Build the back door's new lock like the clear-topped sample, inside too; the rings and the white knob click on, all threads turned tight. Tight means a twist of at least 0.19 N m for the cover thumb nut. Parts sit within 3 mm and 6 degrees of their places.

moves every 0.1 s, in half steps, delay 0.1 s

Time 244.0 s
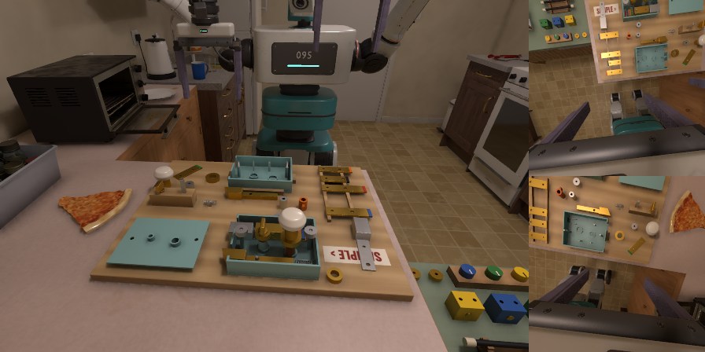C533 R464557436500600500400500505128e417489495 L547527431500600500400500505128e610478468

hold
B505500497
B517500490
B533499480
B546499472
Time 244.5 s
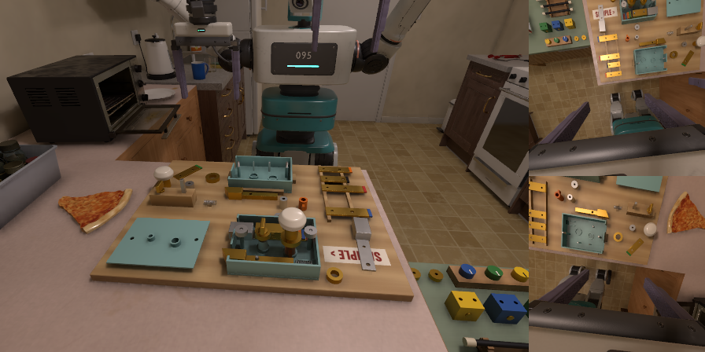C533 R463556435500600499400500506128e416489494 L546527429500600499400500506128e610478464

B553499468
B552499469
B544499473
B532499480
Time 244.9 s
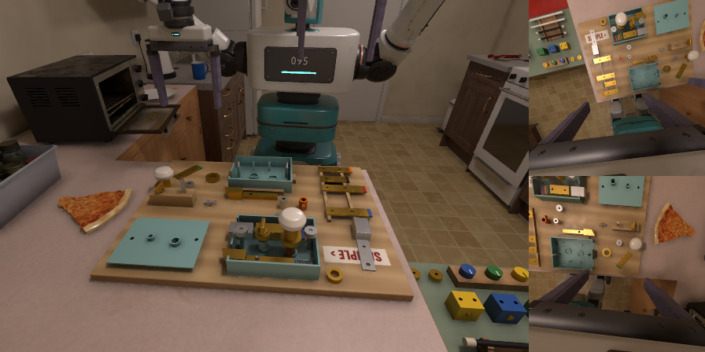C533 R453557419500600500401500515128e412489483 L535527406500600500401500515128e602478436

B516499490
hold
hold
hold
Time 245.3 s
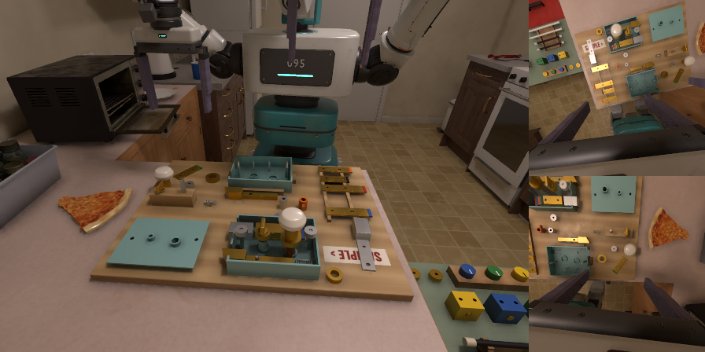C533 R449557414500600500402500519128e410489478 L530527397500600500402500519128e598478424

hold
hold
hold
hold
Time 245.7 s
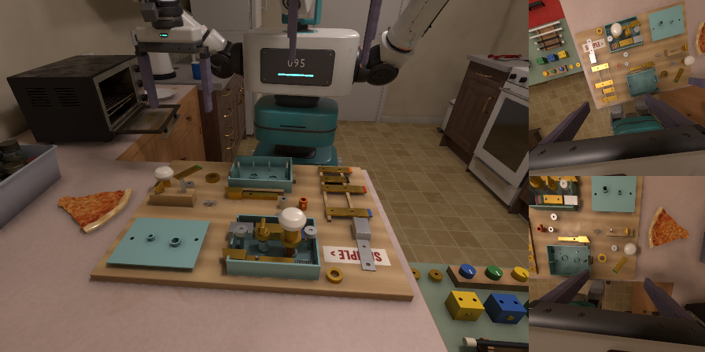C533 R449557414500600500402500519128e410489479 L530527397500600500402500519128e598478425

B500500506
B500500520
B500500537
L503500500 B500500551
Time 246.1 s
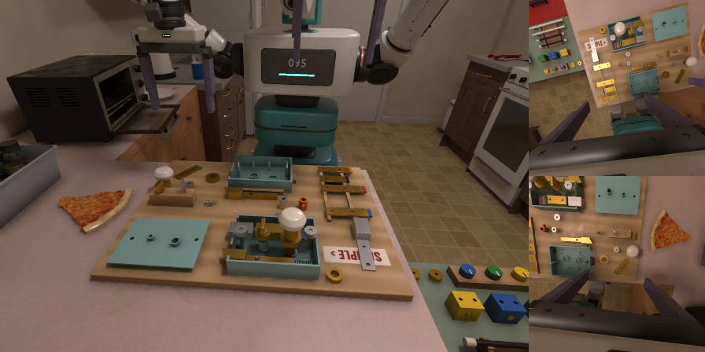C533 R452557411500600500401500515128e410489476 L534527398500600500401500515128e600478427

R504500498 L503500500 B500500560
B500500565
B500500565
B500500558
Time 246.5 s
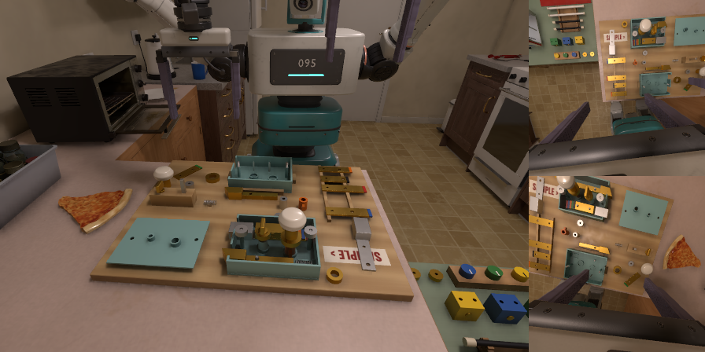C533 R466557400500600500400500499128e415489455 L549527400500600500400500499128e610478440

L500500500 B500500547
R497500500 B500500532
B500500515
R497500500 L497500500
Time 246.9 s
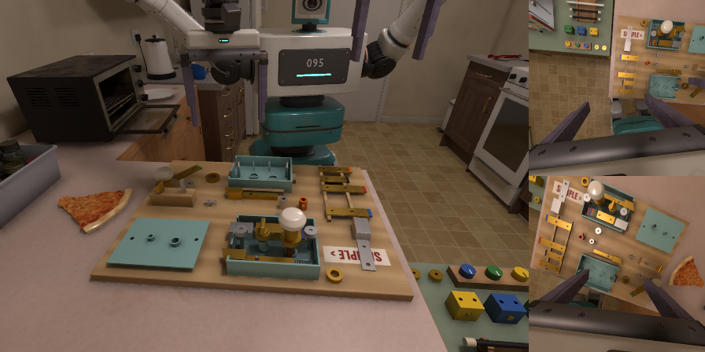C533 R480557391500600500401500484128e422489439 L563527404500600500401500484128e616478453

hold
hold
R500500500
hold
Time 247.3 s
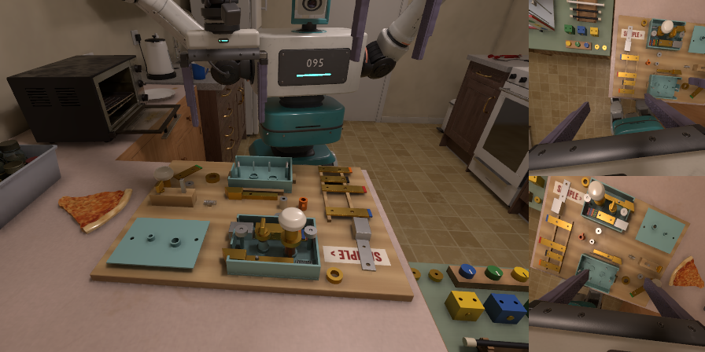C533 R480557391500600500401500484128e422489439 L562527404500600500401500484128e616478453

hold
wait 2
R497498500500496500500
R494496501498492499500
R492492501497490497500
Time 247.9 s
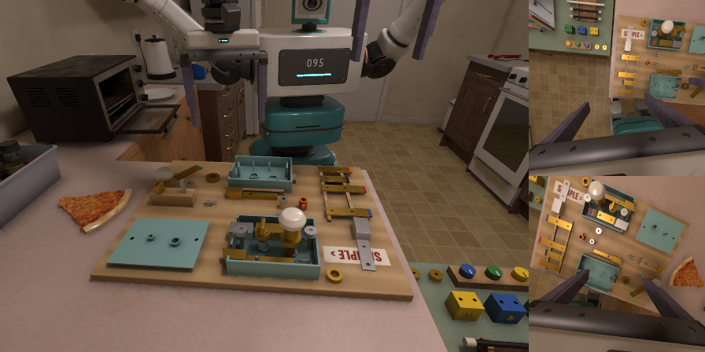C533 R480557392500600500401500484128e421489439 L562527404500600500401500484128e616478453

R489490501496486499500
R486488501494480498500
R485486503494476498500
R480484502493474496500
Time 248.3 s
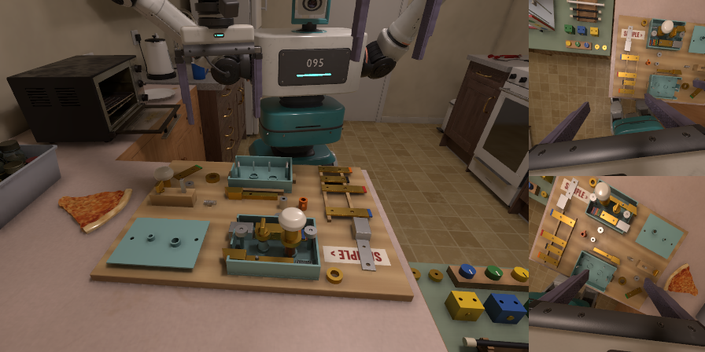C533 R477555392502600497404501472128e418492441 L562527404500600500401500484128e616478453

R477482502491470498500
R475480502488466498500
R472480503487462500500
R471480504487460500500
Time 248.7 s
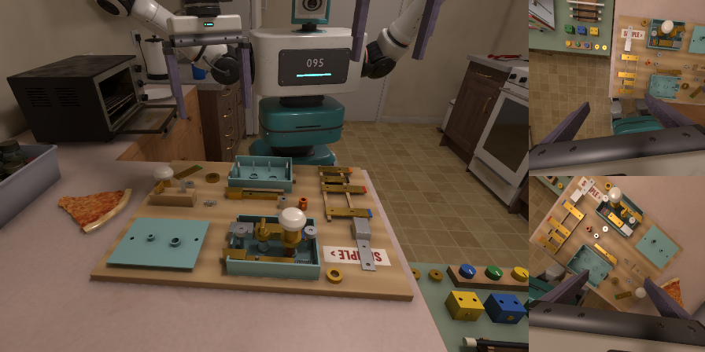C533 R473551392505599490413500451128e411497445 L562527404500600500401500484128e616478453

R466480506484458500500
R465480505480456502500
R463480504479452503500
R461480504479450506500
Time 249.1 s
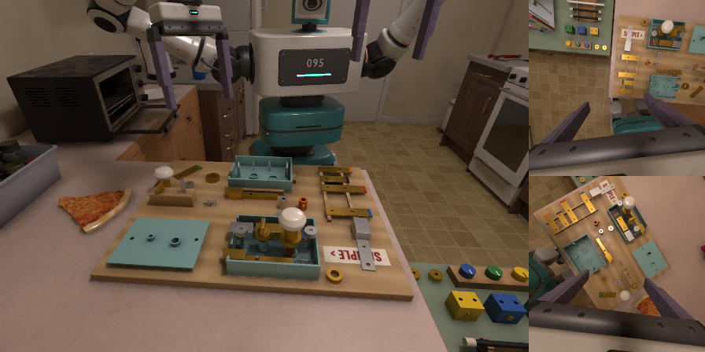C533 R466546393510597480433492426128e403507450 L562527404500600500401500484128e616478453

R459482505476450507500
R458486507474450510500
R457490506471450513500
R458492504471450513500
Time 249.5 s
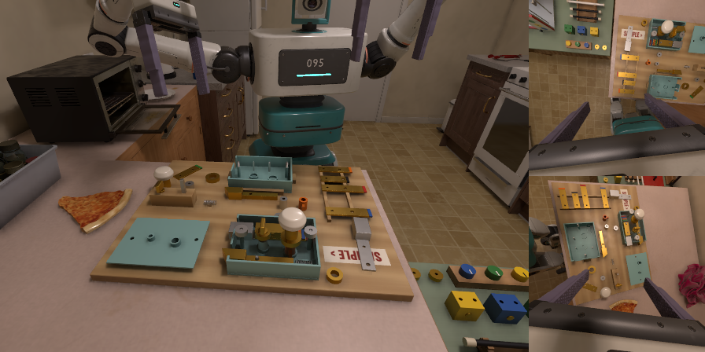C533 R457542394516593468466474410128e397522453 L562527404500600500401500484128e616478453

R459498503473452511500
R467510499479460503500
R491524492492476491500e504582483
R513530487507488482500e509560474
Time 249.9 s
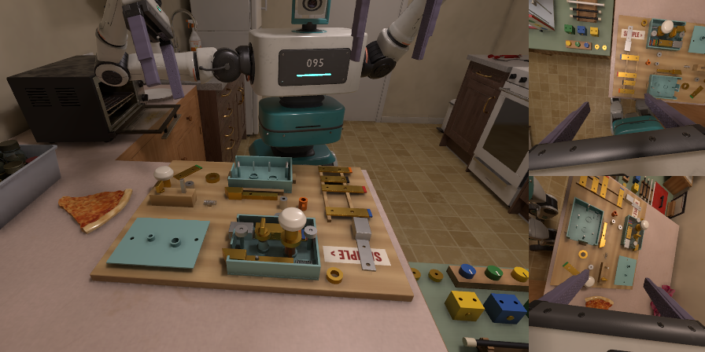C533 R448542395524586456500455411128e394542453 L562527404500600500401500484128e616478453

R530530483514494480500e511538470
R537528484517496480500e515536463
R542524483517494480500e519532458
R550522484517490483500e520526457
